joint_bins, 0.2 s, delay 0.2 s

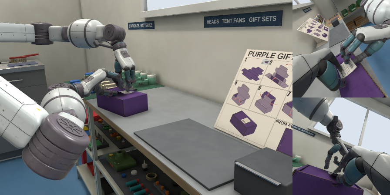R joints 74 39 -78 126 137 77 -85, 695 -5 107, 83 16 -53, 55 -9 83, 18, tips 21 37 154, 30 75 155, 6 75 154. L joints 115 36 -88 93 97 -62 -26, 752 33 102, -3 14 -99, -19 97 14, 15, tips 21 -33 153, 23 -83 155, 9 -54 93. Torso joints 392. Base. Camera 283 -1086 368, 44 86 -26, 88 -47 -6

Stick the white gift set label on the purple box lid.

128 128 128 128 128 128 128 44 128 128 128 128 128 128 128 128 128 128 128 128 128 128 128 128 33 128 128 128 127 127 128 128 128 128 128 128 128 128
